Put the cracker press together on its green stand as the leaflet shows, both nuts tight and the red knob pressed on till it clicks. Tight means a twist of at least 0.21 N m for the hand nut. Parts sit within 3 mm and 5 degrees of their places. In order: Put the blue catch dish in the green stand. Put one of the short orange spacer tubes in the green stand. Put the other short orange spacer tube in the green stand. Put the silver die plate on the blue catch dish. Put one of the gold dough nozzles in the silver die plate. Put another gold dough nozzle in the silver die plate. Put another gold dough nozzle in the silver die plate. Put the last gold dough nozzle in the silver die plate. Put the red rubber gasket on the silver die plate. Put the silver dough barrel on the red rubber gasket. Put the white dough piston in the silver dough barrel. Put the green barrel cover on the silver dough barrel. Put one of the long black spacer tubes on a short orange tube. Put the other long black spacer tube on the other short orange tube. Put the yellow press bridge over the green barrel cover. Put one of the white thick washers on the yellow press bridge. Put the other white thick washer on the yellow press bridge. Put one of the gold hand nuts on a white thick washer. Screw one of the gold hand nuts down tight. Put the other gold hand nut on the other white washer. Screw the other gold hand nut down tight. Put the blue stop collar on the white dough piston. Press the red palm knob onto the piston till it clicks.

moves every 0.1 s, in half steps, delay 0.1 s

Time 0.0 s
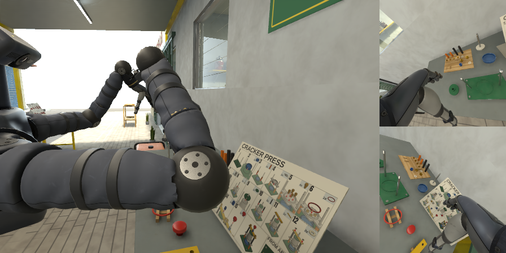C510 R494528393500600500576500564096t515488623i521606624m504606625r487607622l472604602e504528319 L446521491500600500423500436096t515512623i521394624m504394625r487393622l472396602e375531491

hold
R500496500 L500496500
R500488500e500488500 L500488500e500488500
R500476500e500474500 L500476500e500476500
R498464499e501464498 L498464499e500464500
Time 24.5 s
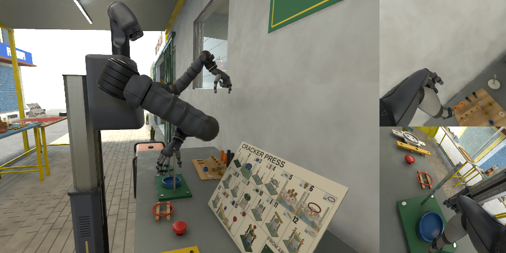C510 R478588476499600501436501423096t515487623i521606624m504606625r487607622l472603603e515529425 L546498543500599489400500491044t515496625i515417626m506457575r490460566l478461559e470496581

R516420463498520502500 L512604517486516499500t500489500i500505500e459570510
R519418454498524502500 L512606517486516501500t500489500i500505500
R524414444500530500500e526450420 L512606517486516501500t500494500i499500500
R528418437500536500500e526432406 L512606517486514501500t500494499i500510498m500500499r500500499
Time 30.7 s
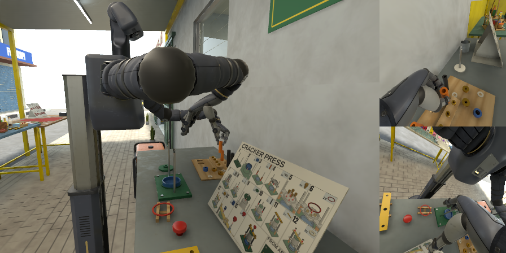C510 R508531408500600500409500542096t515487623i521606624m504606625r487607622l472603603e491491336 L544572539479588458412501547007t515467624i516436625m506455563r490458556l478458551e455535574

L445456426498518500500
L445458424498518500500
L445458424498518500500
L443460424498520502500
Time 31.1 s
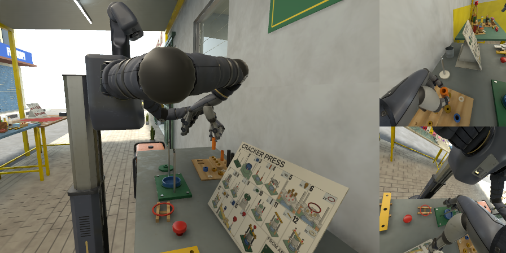C510 R508531408500600500409500542096t515487623i521606624m504606625r487607622l472603603e491491336 L532562523474588461419502558007t515467624i516436625m506455563r490458556l478458551e451535576

L443462424498520502500e504496500
L443462424498518500500
L443462424498518500500
L442464422498520500500
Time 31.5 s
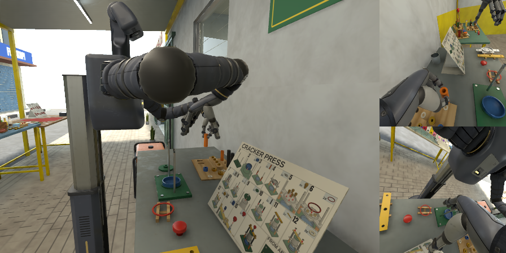C510 R508531408500600500409500542096t515487623i521606624m504606625r487607622l472603603e491490336 L519554506468588465428502569007t515467624i516436625m506455563r490458556l478458551e451535577

L444464422498520500500
L444466422498518502500
L442468422498518502500
L442470422498520500500
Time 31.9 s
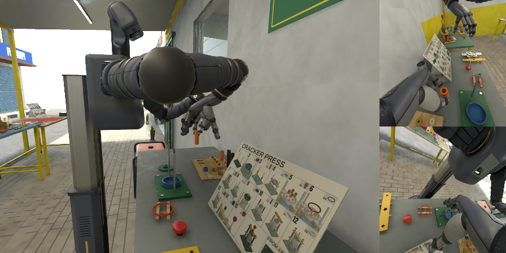C510 R508531408500600500409500542096t515487623i521606624m504606625r487607622l472603603e491490336 L506546489464588469439503579007t515467624i516436625m506455563r490458556l478458551e456536573

L442472422498520500500
L440476420498518500500
L440480420498518500500
L447488428498516500500
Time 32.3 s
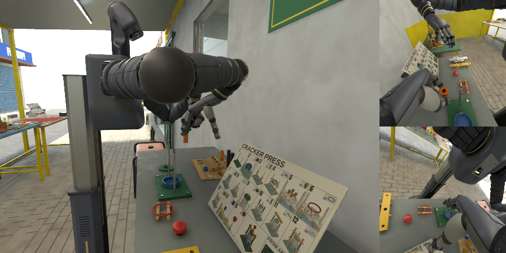C510 R508531408500600500409500542096t515487623i521606624m504606625r487607622l472603603e491490336 L493540471460588474451504587007t515467624i516436625m506455563r490458556l478458551e465538564

L456498441500514500500
L470510461500510502500
L484518480
L493514493498502500500
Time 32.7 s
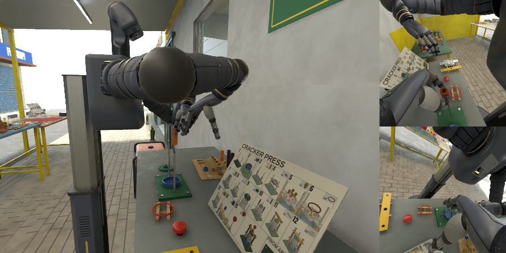C510 R508531408500600500409500542096t515487623i521606624m504606625r487607622l472603603e491490336 L484539458457587478460504592007t515467624i516436625m506455563r490458556l478458551e472540555

hold
hold
hold
hold
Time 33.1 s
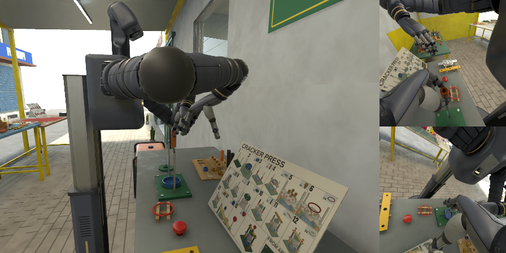C510 R508530408500600500409500542096t515487623i521606624m504606625r487607622l472603603e491490336 L483541457457587478461504592007t515467624i516436625m506455563r490458556l478458551e471541555

hold
hold
L500502502502500498500
L502506502504500496500
L502512500504500496500
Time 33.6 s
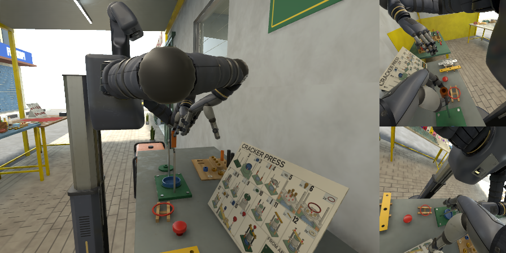C510 R508531408500600500409500542096t515487623i521606624m504606625r487607622l472603603e491490336 L483541457457588478461504592007t515467624i516436625m506455563r490458556l478458551e471541555

L500516500
hold
hold
hold
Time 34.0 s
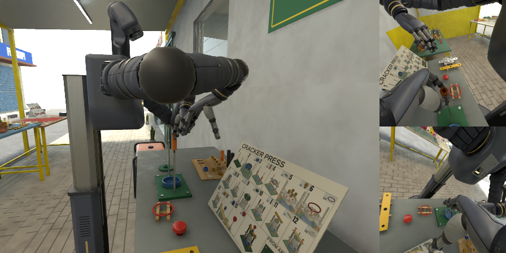C510 R508531408500600500409500542096t515487623i521606624m504606625r487607622l472603603e491490336 L483544457458589480461503592007t515467624i516436625m506455563r490458556l478458551e470542555

hold
hold
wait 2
L498512500
L498528498
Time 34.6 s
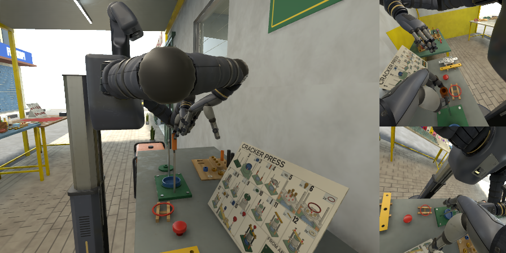C510 R508531408500600500409500542096t515487623i521606624m504606625r487607622l472603603e491490336 L483544457459589480461503592007t515467624i516436625m506455563r490458556l478458551e470542555

L500548500
L500564500
L500578500
L500586500t502488497i501509498r500499500
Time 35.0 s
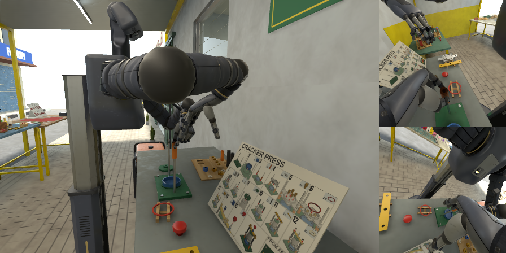C510 R508531408500600500409500542096t515487623i521606624m504606625r487607622l472603603e491490336 L483554457458589480461503592007t515467624i516436625m506455563r490458556l478458551e465545556

L500588500
L500588502
L500590500
L498588500
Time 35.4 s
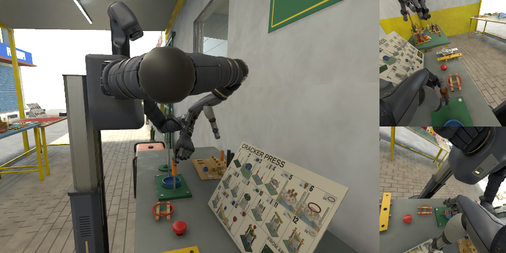C510 R508530408500600500409500542096t515487623i521606624m504606625r487607622l472603603e491490336 L483576457458589480461503592006t516467624i516436625m506455563r490457556l478458551e456551556

L500580500
L500572500
L500550500
L500528500t501492497i501508498
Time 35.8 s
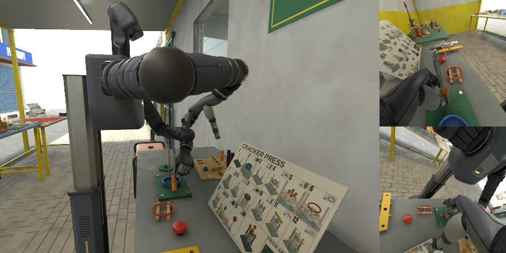C510 R508531408500600500409500542096t515487623i521606624m504606625r487607622l472603603e491490336 L483591457458588480461503592006t516467624i516436625m506455563r490457556l478458551e450554555

L500512500t500497499i500503499
L500504498t500501500i500499500
Lt500502500i500498500
Lt500503500i500496500
